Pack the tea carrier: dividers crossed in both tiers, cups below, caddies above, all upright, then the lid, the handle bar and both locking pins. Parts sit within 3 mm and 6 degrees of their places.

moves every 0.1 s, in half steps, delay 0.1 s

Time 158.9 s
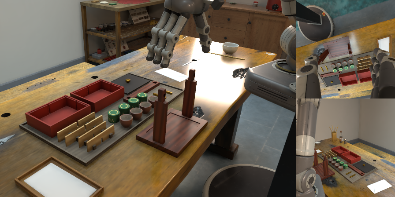C528 R527558428500600500420500439152t500408676i530590678m500590678r470590678e603478491

hold
B500500498
B499500492
B498500483
B498500474
R500500502 B497500466
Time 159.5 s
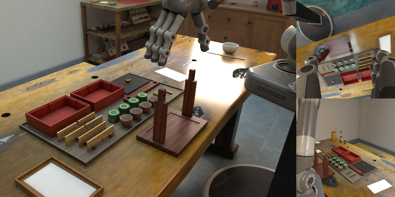C528 R525558433500600500418500443152t500408676i530590678m500590678r470590678e604478493

B496500458
B496500451
R500498502 B496500445
B495500439
B494500434
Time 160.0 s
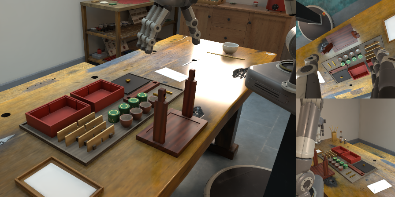C528 R520558455500600500409500458152t500408676i530590678m500590678r470590678e607478499

R502500500 B493500430
B493500426
B493500422
B493501420
B493501420
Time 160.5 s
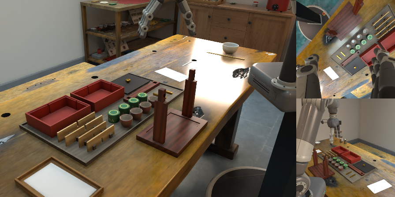C528 R520558494500600500401500489152t500408676i530590678m500590678r470590678e617478509

B493501420
B493501420
B493501423
B493501425
B494501428
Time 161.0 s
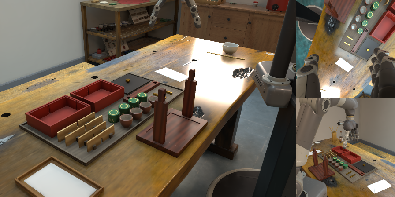C528 R530558527500600500401500516152t500408676i530590678m500590678r470590678e627478514

B494500432
B494500437
B495500443
B496500449
R500500500 B496500456
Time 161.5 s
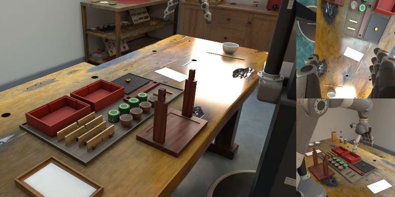C528 R546558552500600500408500540152t500408676i530590678m500590678r470590678e637478517

B496500463
B497500471
B499500479
R500500500 B499500487
R498500498
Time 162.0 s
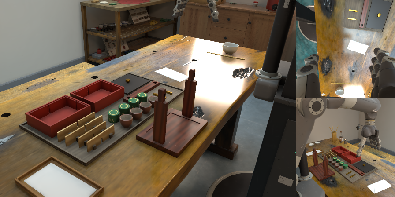C528 R556558563500600500414500550152t500408676i530590678m500590678r470590678e643478517

B494500500
B485500501
B474500501
B464500501
B456500500
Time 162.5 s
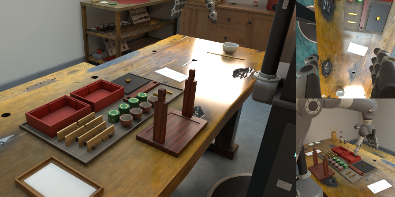C528 R551558554500600500414500551152t500408676i530590678m500590678r470590678e638478508

B449500500
B443500500
B439500500
B436500500
B434500500
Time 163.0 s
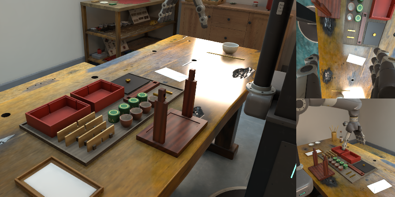C528 R536558529500600500414500551152t500408676i530590678m500590678r470590678e625478487

B435500500
B437500500
B440500500
B445500500
B451500500
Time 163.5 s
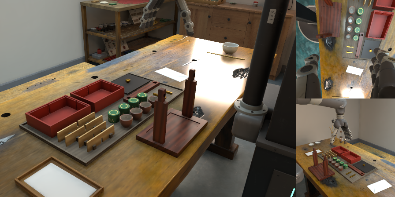C528 R519558499500600500414500551152t500408676i530590678m500590678r470590678e607478456

B459500500
B469500500
B478500500
B488500500
B496500502
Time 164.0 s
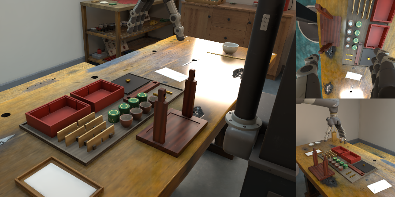C528 R509558483500600500414500551152t500408676i530590678m500590678r470590678e597478438

B500500509
B501500520
B501500531
R498500498 B500500541
B500500550
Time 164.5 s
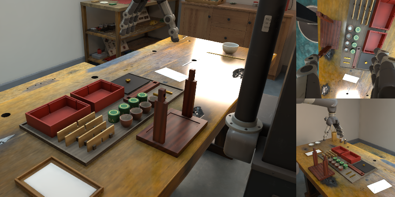C528 R501558474500600500410500543152t500408676i530590678m500590678r470590678e592478436

B500500558
R500498498 B500500564
R500498498 B500500570
B500500574
R500500498 B500500576
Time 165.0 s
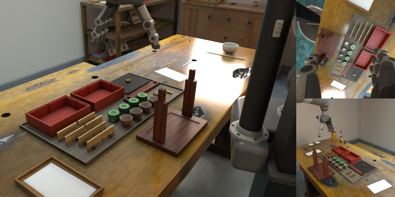C528 R483558444500600500402500518152t500408676i530590678m500590678r470590678e580478431

B500500577
B500500576
B500500574
B500500570
B500500565
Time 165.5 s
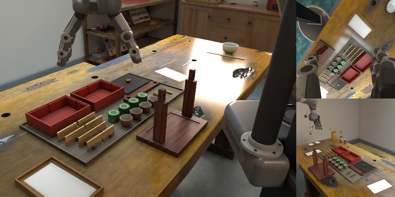C528 R472558409500600500400500492152t500408676i530590678m500590678r470590678e571478423

B500500558
B500500550
R500500502 B500500541
B500500532
B500500522
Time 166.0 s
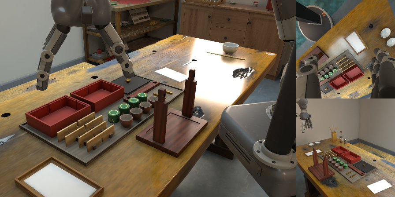C528 R471558381500600500404500471152t500408676i530590678m500590678r470590678e563478414

R500500502 B500500511
R502500504
hold
hold
hold
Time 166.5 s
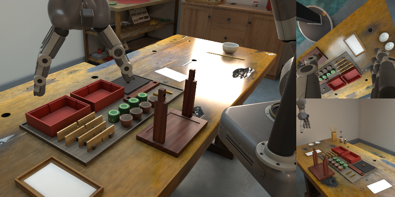C528 R471558379500600500405500470152t500408676i530590678m500590678r470590678e563478413

R498504506500502500500t500505500i500495500m500495500r500495500
R497510512500506500500t500512500i500488500m500488500r500488500
R492518521500510502500
R490524531500512502500t500510499i500490499m500490499r500490499
R485532543500518502500t500508499i500490499m500490499r500490499
R482540551500522504500t500507500i500489500m500489500r500489500
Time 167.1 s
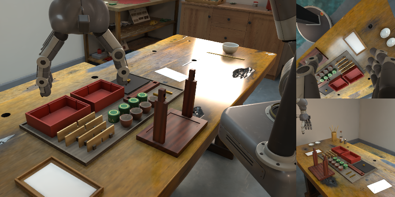C528 R469563385499600500402499478132t500421676i530576678m500576678r470576678e562479415

R482542553500522504500t500506500i500488500m500488500r500488500
R482542553500522504500t500507500i500487500m500487500r500487500
R480542553500522504500t500507500i500488500m500488500r500488500
R480542553500522502500t500508499i500488500m500488500r500488500
R482542553500522504500t500509499i500488500m500488500r500488500
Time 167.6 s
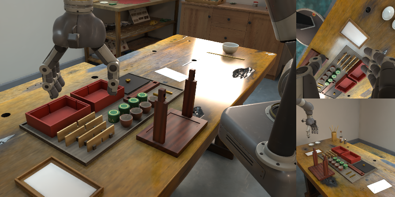C528 R464574398497600500400497498106t500429676i530559678m500559678r470559678e560481419

R482542553500522504500t500510499i500488500m500488500r500488500
R482542551500522504500t500510500i500488500m500488500r500488500
R480544549502522504500t500511500i500488500m500488500r500488500
R482548549502522502500t500511500i500488500m500488500r500488500
R484548547500520502500t500511500i500488500m500488500r500488500
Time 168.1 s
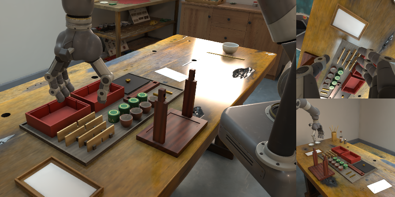C528 R458586413494600501402494519076t500442676i530542678m500542678r470542678e555484424

R485550545500520502500t500512500i500488500m500488500r500488500
R485552543502518502500t500512500i500488500m500488500r500488500
R485554541502518502500t500512500i500488500m500488500r500488500
R485556539502518502500t500512500i500488500m500488500r500488500
R487556539502516502500t500512500i500495500m500495500r500495500
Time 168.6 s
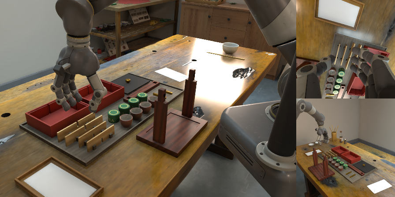C528 R453602426494600503408493539040t500460676i530523678m500523678r470523678e546492430

R487556535500514502500t500512500i500495500m500495500r500495500
R488558533500514502500t500512500i500497500m500497500r500497500
R488558533502514502500t500512500
R490550527502512502500t500505500i500499500m500499500r500499500
R492540521500510502500t500507497i500495498m500495498r500495498
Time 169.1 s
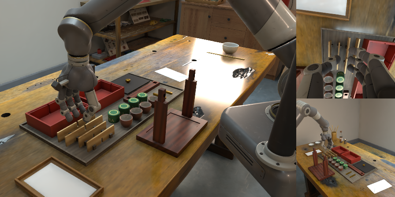C528 R450617435493600504414492551018t500475676i530516678m500516678r470516678e540499433

R497528514t500503500i500499500m500499500r500499500
R497516508500502500500t500506498i500497499m500497499r500497499
R500506504t500515494i500493497m500493497r500493497
Rt500501501i500501500m500501500r500501500
Rt500502500i500499500m500499500r500499500
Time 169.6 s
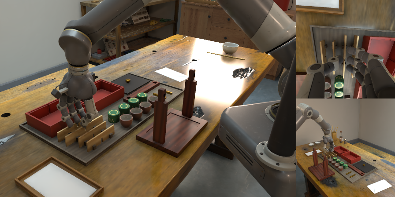C528 R449624439493600504417492555001t500487672i530511676m500511676r470511676e537502435

Rt500507497i500497499m500497499r500497499
R500500500t500497502i500503501m500503501r500503501
R500504502500502500500
R502510502i500505502m500505502r500505502
R502518500
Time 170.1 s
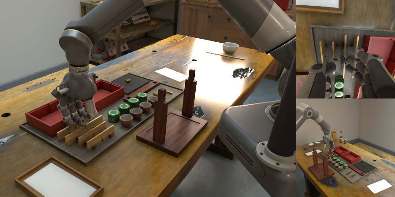C528 R449625439493600505417492556003t500486674i530513677m500513677r470513677e537503435

R502524500
R500522500
R500516500
R500508500
R500506500
